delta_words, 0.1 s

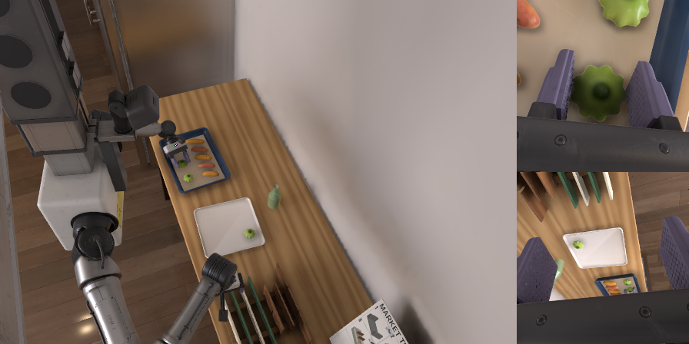R -39 1301 523, 4 100 7, -96 6 -28, 94. L -269 1690 1300, 45 60 -66, -83 0 -56, 48. Base. Camera 2579, 4 80 60, 100 -5 0

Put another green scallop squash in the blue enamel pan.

L right 0 open 13
